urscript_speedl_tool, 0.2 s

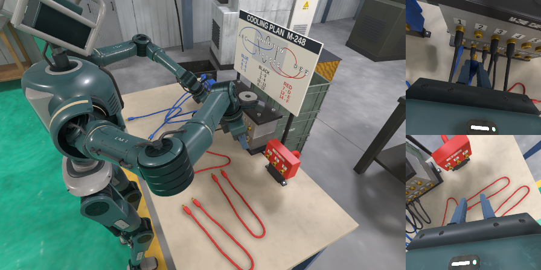R 139 518 547, 38 92 4, 13 -1 -99, 31. L 49 656 962, 52 82 24, 41 0 -91, 16. Base. Camera 808, 0 67 75, 100 -1 0

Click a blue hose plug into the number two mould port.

speedl(in_tool([0.000, 0.000, 0.000, 0.00, 0.00, 0.00]), a=5) # right
rq_move(183) # right
speedl(in_tool([0.037, 0.005, 0.067, 0.05, 0.00, -0.06]), a=5) # left
rq_move(255) # left
set_base([0.000, 0.000, 0.00])
